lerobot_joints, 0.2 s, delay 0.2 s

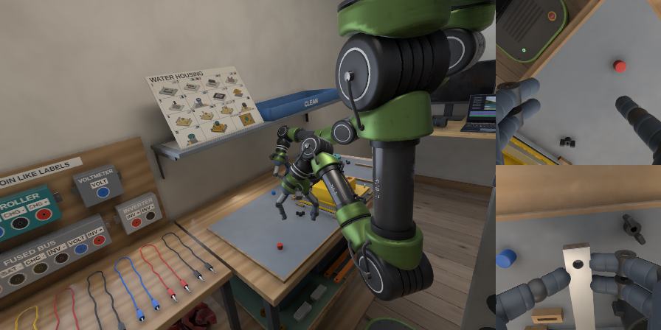R joints 3 46 43 41 -94 89, 700 -178 58, -8 2 -100, 0 -100 -2, 15, tips 0 -16 127, 12 17 130, -12 17 130. L joints -30 -12 138 -39 -106 -128, 363 137 135, 0 -1 -100, 77 64 0, 76, tips 0 47 145, 12 -47 147, -12 -46 147. Torso joints 621. Base. Camera -73 655 586, 74 -58 -35, -65 -74 -16
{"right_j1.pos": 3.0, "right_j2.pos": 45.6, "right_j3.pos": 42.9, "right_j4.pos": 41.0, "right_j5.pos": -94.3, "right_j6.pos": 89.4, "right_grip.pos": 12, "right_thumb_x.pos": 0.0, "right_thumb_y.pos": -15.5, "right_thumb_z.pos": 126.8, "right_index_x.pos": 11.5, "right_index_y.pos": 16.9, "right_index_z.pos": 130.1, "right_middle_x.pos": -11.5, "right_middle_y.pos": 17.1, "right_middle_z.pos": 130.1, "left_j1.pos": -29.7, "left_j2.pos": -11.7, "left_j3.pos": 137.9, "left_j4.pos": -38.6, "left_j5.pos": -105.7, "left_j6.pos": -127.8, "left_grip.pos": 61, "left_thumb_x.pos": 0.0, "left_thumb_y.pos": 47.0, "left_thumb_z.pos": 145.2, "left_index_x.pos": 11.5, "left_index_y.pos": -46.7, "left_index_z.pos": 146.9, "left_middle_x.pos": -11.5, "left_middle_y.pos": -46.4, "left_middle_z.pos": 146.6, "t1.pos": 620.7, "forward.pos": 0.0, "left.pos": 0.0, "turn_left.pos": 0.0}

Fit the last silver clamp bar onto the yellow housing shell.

{"right_j1.pos": 7.8, "right_j2.pos": 40.7, "right_j3.pos": 54.5, "right_j4.pos": 40.9, "right_j5.pos": -103.4, "right_j6.pos": 90.8, "right_grip.pos": 1, "right_thumb_x.pos": 0.0, "right_thumb_y.pos": 1.4, "right_thumb_z.pos": 117.8, "right_index_x.pos": 11.5, "right_index_y.pos": -1.1, "right_index_z.pos": 120.1, "right_middle_x.pos": -11.5, "right_middle_y.pos": 1.1, "right_middle_z.pos": 120.9, "left_j1.pos": -29.7, "left_j2.pos": -11.6, "left_j3.pos": 137.9, "left_j4.pos": -38.6, "left_j5.pos": -105.7, "left_j6.pos": -127.8, "left_grip.pos": 60, "left_thumb_x.pos": 0.0, "left_thumb_y.pos": 47.1, "left_thumb_z.pos": 144.7, "left_index_x.pos": 11.5, "left_index_y.pos": -45.9, "left_index_z.pos": 146.9, "left_middle_x.pos": -11.5, "left_middle_y.pos": -46.1, "left_middle_z.pos": 146.6, "t1.pos": 620.7, "forward.pos": 0.0, "left.pos": 0.0, "turn_left.pos": 0.0}
